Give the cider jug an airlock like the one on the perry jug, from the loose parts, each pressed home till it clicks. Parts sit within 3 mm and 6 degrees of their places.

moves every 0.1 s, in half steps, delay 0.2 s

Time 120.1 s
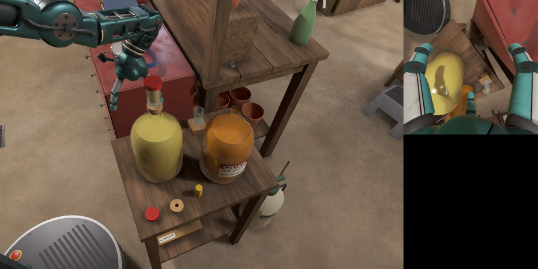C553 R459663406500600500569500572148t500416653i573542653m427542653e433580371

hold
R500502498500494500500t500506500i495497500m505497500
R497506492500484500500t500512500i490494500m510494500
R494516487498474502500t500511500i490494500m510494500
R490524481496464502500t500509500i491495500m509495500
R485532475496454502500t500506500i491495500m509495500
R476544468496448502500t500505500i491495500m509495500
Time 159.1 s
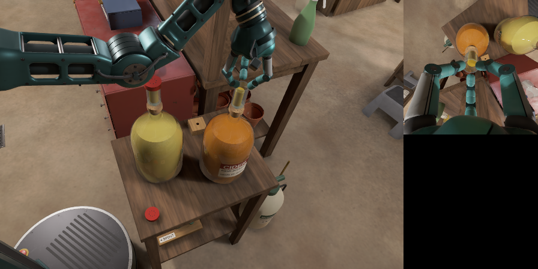C553 R535615375503600500417503555024t500479651i517510650m482510650e470596363

Rt500498501m497501501
R500498500t500496501i504502501m496502501
R498490504498502496500t500491501i508505501m492505501
R495484511495502492500t500487500i511507500m489506500
R490486521491502489500m491505500
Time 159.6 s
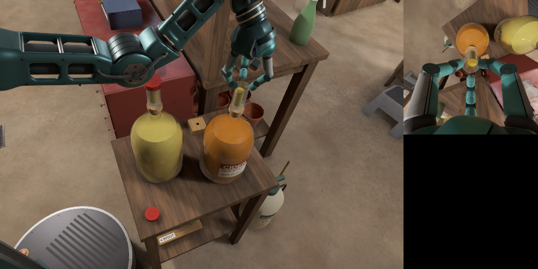C553 R535614375503600500417503556036t500473652i523513652m477513652e470596363

R487494526486502483500
R483502530481504478500
R481510528479504476500
R480518518479500474500
R479522506481498474500
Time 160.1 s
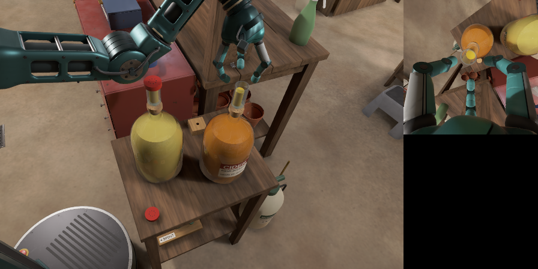C553 R533612380517598488420521556059t500462652i533519652m467519652e465600370

R481522494485498477500
R485520490488498483500
R489518491491498489500
R493512495493498493500
R498506498495498494500
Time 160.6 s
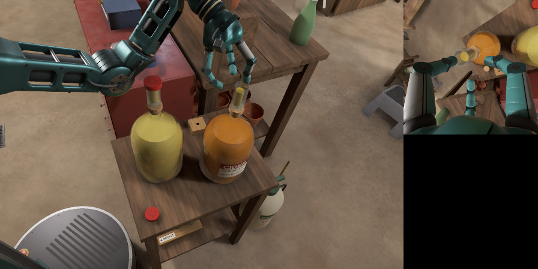C553 R528618380537590475426544550059t500462652i533519652m467519652e454616373

hold
R498500500500500500500
hold
R500500498
R496506496
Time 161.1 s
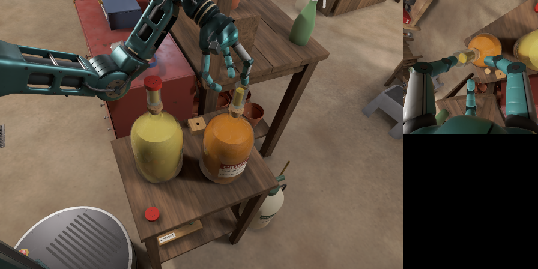C553 R528618380539588474427547549059t500462652i533519652m467519652e452618373

R490514497
R490518497
R494518499
R494514499
R494512497
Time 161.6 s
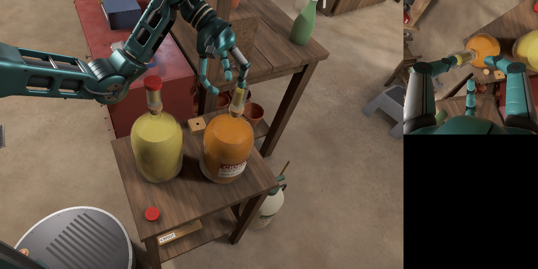C553 R526622379539588474427547549059t500462652i533519652m467519652e451621372

R494514497
R498514498
R502510502t500501500
R506506501t500502500
R508506501
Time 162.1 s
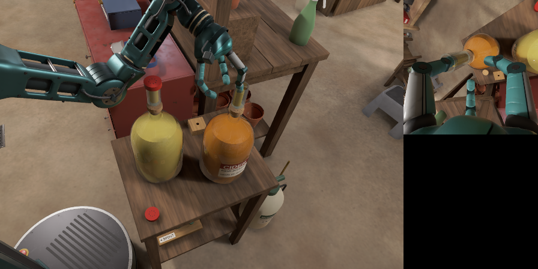C553 R526624379539588474427547549061t500460652i533519652m467519652e450623372

R510506503t500503500
hold
Rt500503500
hold
hold
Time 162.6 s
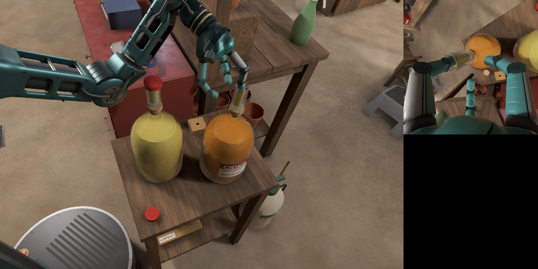C553 R527624379540588474427548549060t500461652i533519652m467519652e450622372

Rt500503500
hold
hold
hold
hold
hold
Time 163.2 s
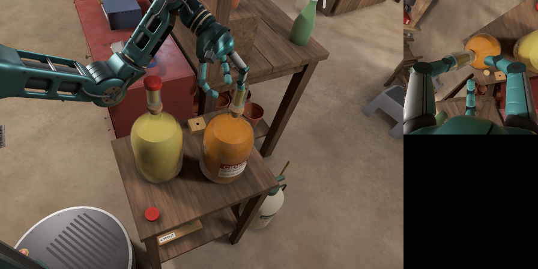C553 R527624379540588473427548549059t500462652i533519652m467519652e450622372

R500508500
R496506500
R496502498
R498496500
R502490502t500502500
R506484501
R508476503
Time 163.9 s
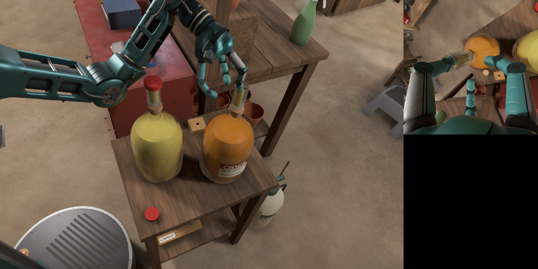C553 R526623379539588474427547549059t500463653i533519652m467519652e450622372

R510474503t500498500
R508482503
hold
R500498500
hold
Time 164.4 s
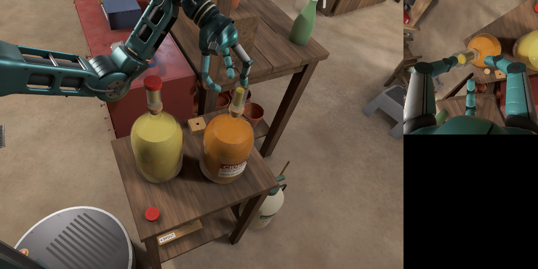C553 R528618380539588474426547549059t500462653i533519652m467519652e453618373

R498500500
R494508499
R490514499
R490518499
R494516499
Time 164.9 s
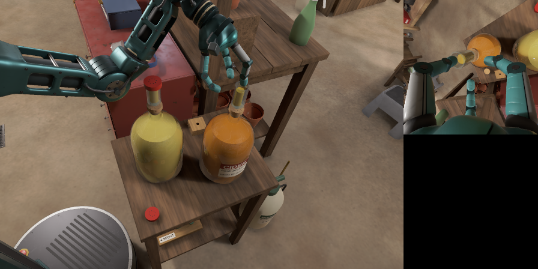C553 R527620379539588474426547549059t500462653i533519652m467519652e452620373

R494514499
R492512499
R494514499
R498514498
R502510500
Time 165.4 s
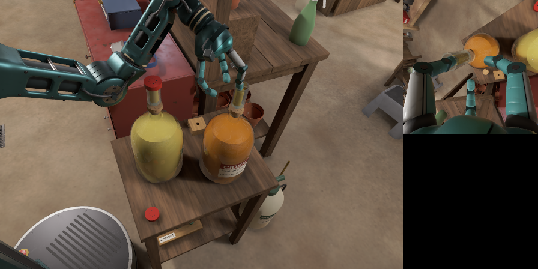C553 R525623379539588474427547549060t500460653i533519652m467519652e450623372

R506506501t500502500
R508506501t500503500
R510506501
Rt500503500
hold
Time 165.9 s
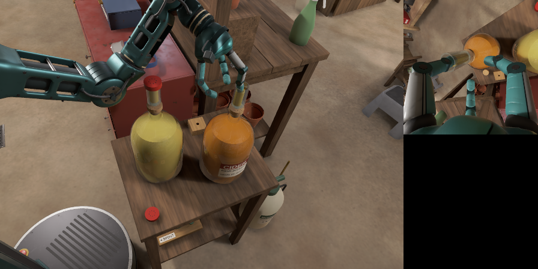C553 R526624379539588474427547549060t500461653i533519652m467519652e450623372

hold
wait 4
Rt500502500
hold
hold
R500506500
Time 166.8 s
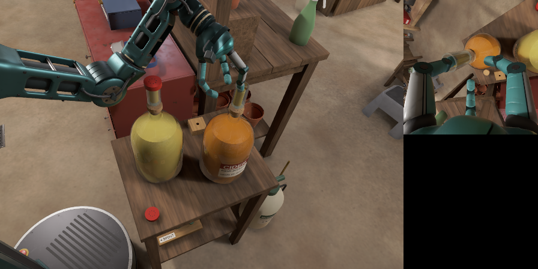C553 R527624379540588474427548549059t500462652i533519652m467519652e450622372

R496506500
R496502500
R498496500
R502490500
R506484501
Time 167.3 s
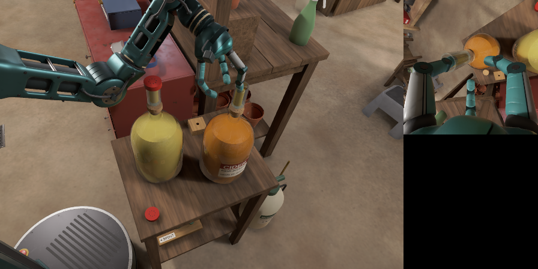C553 R526623379539588474427547549059t500462653i533519652m467519652e450623372

R508476501
R510474501t500499500
R508482501
hold
Rt500499500
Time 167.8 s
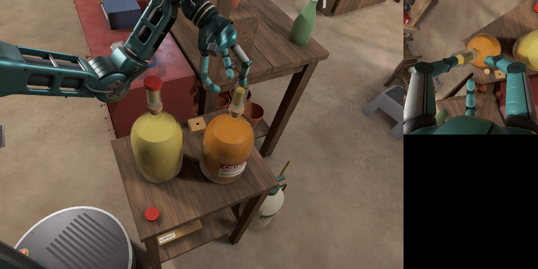C553 R528619379539588474426547549059t500463653i533519652m467519652e452619373

hold
R498496500
R500486500
R498476500
R480472498
R457474493
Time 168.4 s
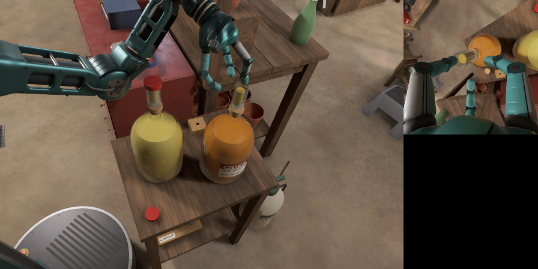C553 R528616380539588474427547549059t500462653i533519652m467519652e453617374

R435486479502498504500
R421504462505498506500
R423524444507498509500
R432538431509500511500
R447550421509500513500
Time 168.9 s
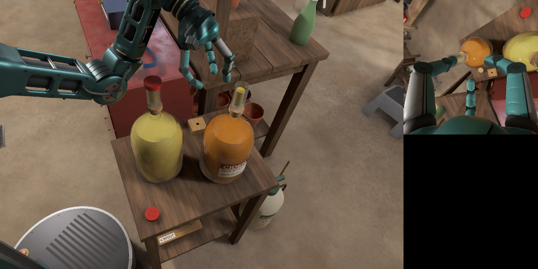C553 R512615373537590478424543550059t500462653i533519652m467519652e448625371

R457560418510502515500
R467566419510504515500
R472572425510504515500
R474578430509506513500
R475582434509506513500
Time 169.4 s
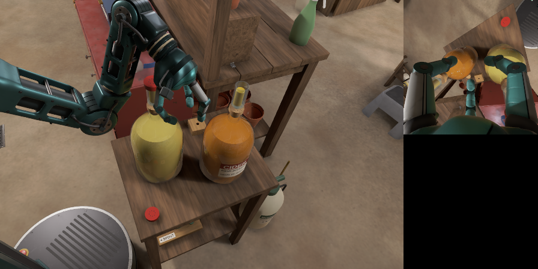C553 R501630353526596486421529554059t500462653i533519652m467519652e443638356

R477586438507506511500
R478588442507506511500
R476592446507506511500
R474592450507506509500
R473594455507506509500
